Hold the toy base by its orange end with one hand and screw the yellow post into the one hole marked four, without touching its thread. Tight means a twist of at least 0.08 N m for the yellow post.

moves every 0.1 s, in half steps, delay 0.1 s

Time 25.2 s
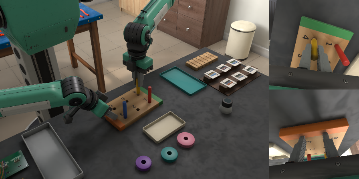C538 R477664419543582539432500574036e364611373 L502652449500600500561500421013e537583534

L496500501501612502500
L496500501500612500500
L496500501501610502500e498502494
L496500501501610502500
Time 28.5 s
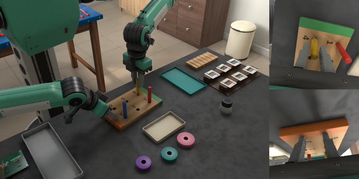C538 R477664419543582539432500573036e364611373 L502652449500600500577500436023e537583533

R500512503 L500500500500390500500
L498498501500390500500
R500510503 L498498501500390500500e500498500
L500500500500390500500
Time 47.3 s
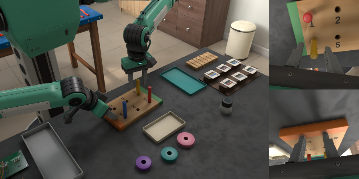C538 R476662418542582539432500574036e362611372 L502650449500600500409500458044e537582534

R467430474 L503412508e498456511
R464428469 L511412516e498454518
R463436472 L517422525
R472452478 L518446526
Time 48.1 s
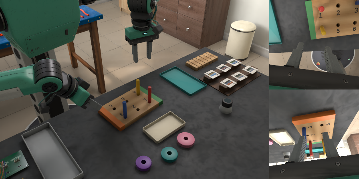C538 R466643409542582538432501574036e351603370 L507626455500600500409500458044e537572542

hold
hold
hold
hold
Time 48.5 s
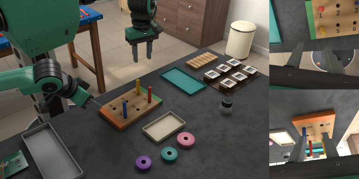C538 R466643409542582538432500574036e351603370 L507626454500600500409500458044e537572542

R498498501
hold
hold
hold
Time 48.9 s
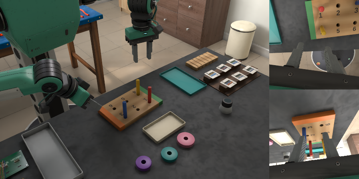C538 R466643409542582538432500574036e351603370 L507626454500600500409500458044e537572542

hold
hold
hold
hold
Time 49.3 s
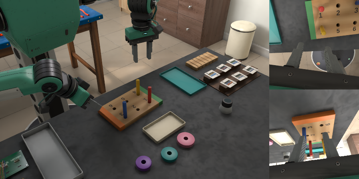C538 R466643409542582538432500574036e351603370 L507626454500600500409500458044e537572542

done
